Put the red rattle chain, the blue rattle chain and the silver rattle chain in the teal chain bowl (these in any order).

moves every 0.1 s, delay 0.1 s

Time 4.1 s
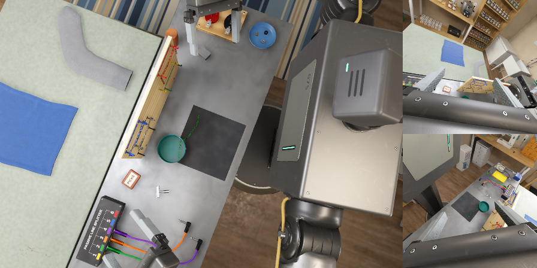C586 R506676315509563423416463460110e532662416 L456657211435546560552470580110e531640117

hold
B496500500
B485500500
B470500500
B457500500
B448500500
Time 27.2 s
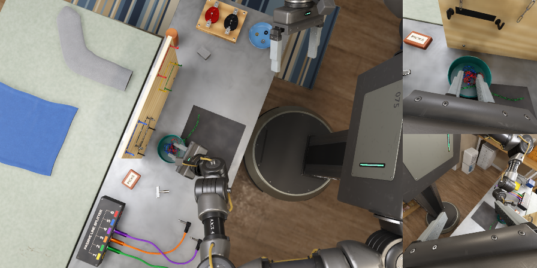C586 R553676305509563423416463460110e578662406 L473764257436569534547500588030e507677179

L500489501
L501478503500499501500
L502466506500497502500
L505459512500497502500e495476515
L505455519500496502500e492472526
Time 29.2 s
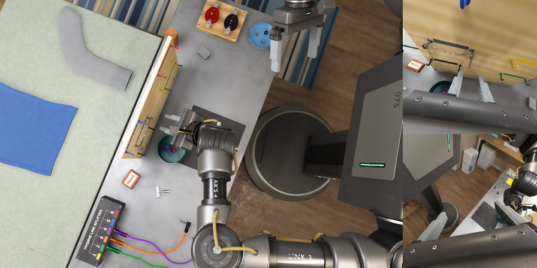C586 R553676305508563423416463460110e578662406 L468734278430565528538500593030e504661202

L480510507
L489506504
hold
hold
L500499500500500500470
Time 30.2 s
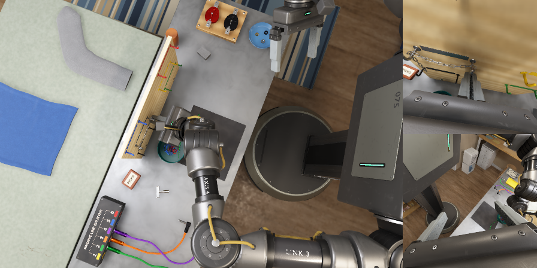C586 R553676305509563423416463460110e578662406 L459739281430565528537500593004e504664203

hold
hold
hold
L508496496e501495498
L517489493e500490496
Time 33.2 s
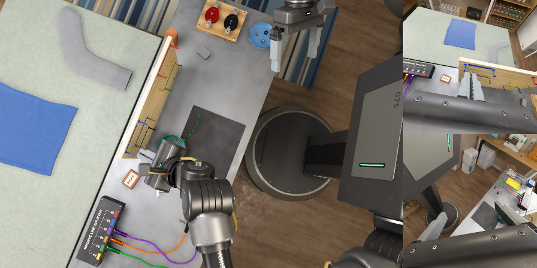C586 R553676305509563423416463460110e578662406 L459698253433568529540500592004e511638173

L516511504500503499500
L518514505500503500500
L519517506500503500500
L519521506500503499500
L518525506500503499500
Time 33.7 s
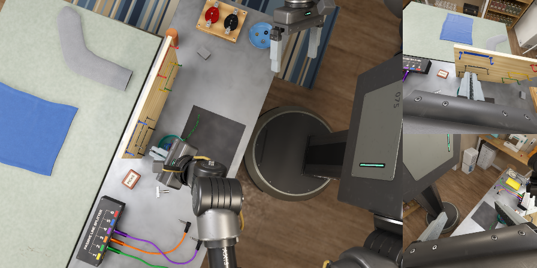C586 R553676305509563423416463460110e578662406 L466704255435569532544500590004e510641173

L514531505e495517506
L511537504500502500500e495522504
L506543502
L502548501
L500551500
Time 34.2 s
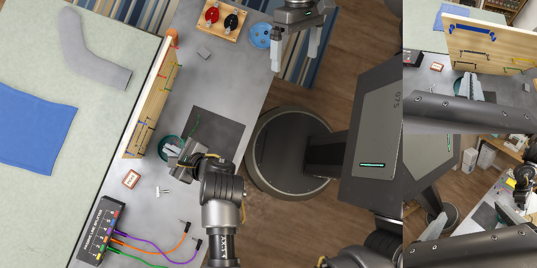C586 R553676305508563423416463460110e578662406 L473720257437569534547500588004e507650175

L500552499
L501552499e502539497
L501551499
L500550500
L500550499
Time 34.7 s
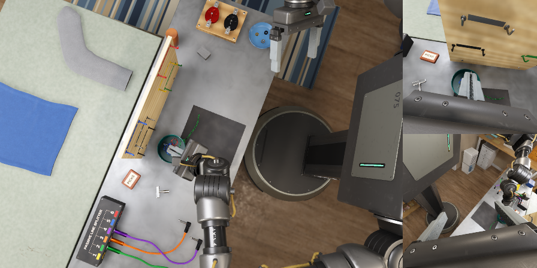C586 R553676305508563423416463460110e578662406 L473745257437570534547500588004e507670175

L500542499
L501530499
L500516500
hold
hold
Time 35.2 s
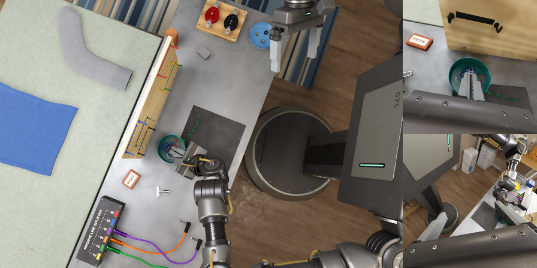C586 R553676305509563423416463460110e578662406 L473763257436569534547500588004e509683174

hold
hold
L500500500500500500526
hold
hold
hold
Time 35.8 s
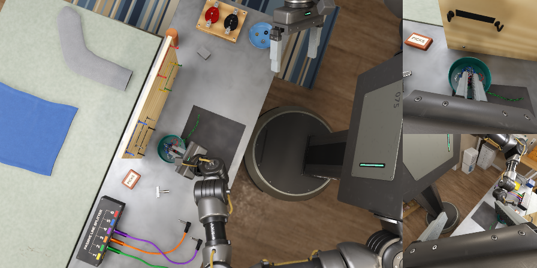C586 R553676305509563423416463460110e578662406 L473764257436569534547500588018e510683174

hold
hold
L502495499
L505486498e498489498
L509475495500500500527
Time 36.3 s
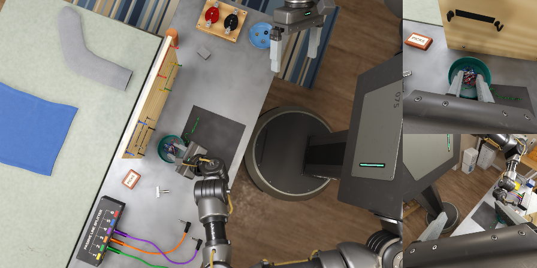C586 R553676305509563423416463460110e578662406 L473763257437569534547500588030e510683174

L514465492
L519459490500500500540
L521457489500500500538
L523459488500499500540e496466501
L524460488499499500535e495461508
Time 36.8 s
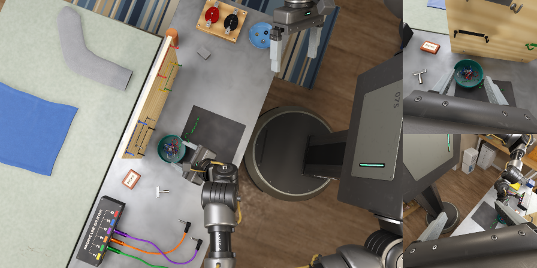C586 R553676305509563423416463460110e578662406 L480747253436569534547500588075e509673170

L523465488e496462511
L519473490e497468511
L512484492e499478509
L505492496e499488506
Le501495504
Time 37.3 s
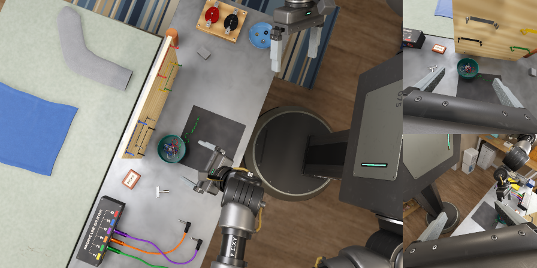C586 R553676305509563423416463460110e578662406 L490731248436569534547500588110e507657173

hold
hold
hold
hold
hold
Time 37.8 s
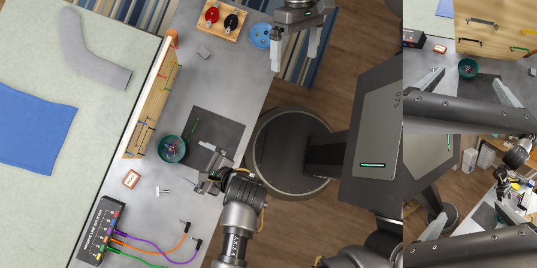C586 R553676305508563423416463460110e578662406 L490731248436569533547500588110e507656174

hold
hold
hold
hold
hold
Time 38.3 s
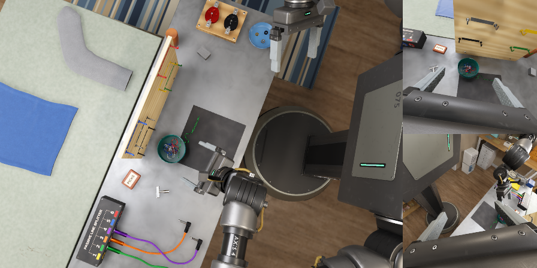C586 R553676305509563423416463460110e578662406 L490731248436569533547500588110e507656174

hold
hold
hold
hold
hold
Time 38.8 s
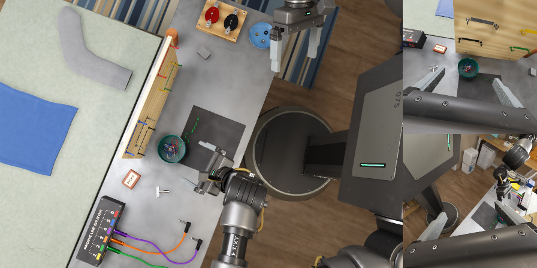C586 R553676305509563423416463460110e578662406 L490731248436569533547500588110e507656174

done
